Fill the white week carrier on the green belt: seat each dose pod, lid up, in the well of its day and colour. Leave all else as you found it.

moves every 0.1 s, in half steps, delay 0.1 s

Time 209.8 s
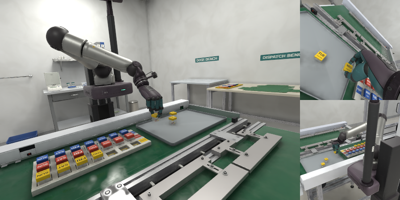C512 R497553404500600501563500422014t515527624i515567625m506545562r490543556l478542551e398462426

R399500378e428498529
R399500378499506501500e437502527
R399500375499506501500e448510521
R400500380e453518517
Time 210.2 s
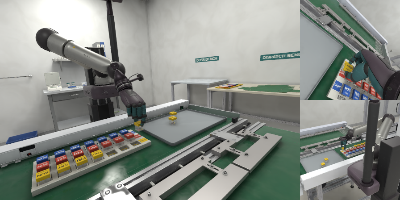C512 R479553382500600500560500420014t515527624i515567625m506545562r490543556l478542551e386462431

R410500393499506499500e460526510
R425498412e467526506
R447500438499504499500e480522502
R467498459e489516500
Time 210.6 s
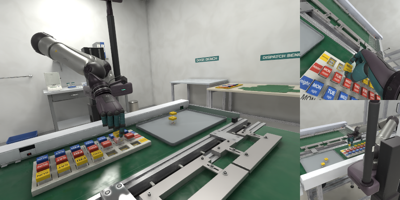C512 R466553367501600500558500418014t515527624i515567625m506545562r490543556l478542551e380466433

R482498481499502501500e496510498
Re499506499
R497498500
hold
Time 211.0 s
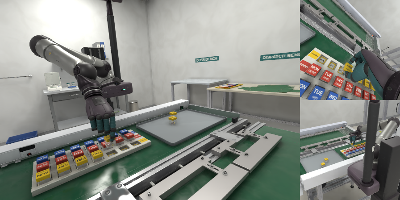C512 R463553363500600500557500418014t515527624i515567625m506545562r490543556l478542551e379467433

hold
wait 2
R504498504
R505498506
hold
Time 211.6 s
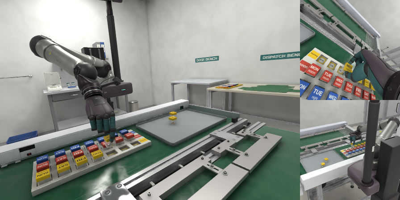C512 R463553363500600500557500418014t515527624i515567625m506545562r490543556l478542551e379467433

hold
hold
R499512501500498500500
R499526501
R496536501501496499500
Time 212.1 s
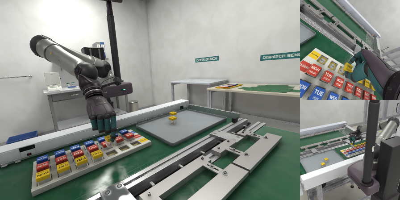C512 R463554363500600500558500418014t515527624i515567625m506545562r490543556l478542551e379468432

R497536503
R499530501500498500500
R501524501
R500520503
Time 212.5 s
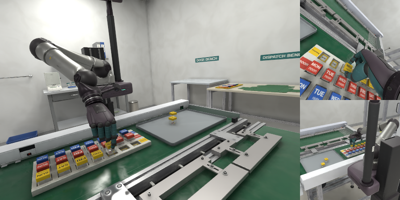C512 R463561363500600500559500419014t515527624i515567625m506545562r490543556l478542551e380471431

R500516503
hold
hold
hold
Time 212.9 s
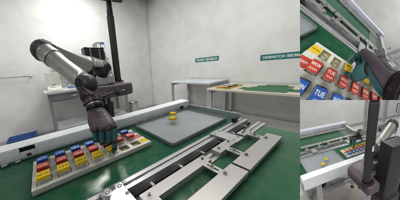C512 R463563363500600500559500419014t515527624i515567625m506545562r490543556l478542551e380472430

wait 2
Rt501508498i501493498
Rt500501500i500499500
Rt500498500i500502500
Rt500496500i500504500
Ri500503500
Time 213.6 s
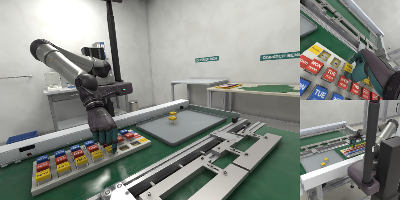C512 R463563363500600500559500419017t515526624i515570625m506545562r490543556l478542551e380472430

hold
Rt500497500i500499500
Ri500499500
R500494503t500496500
R500484503
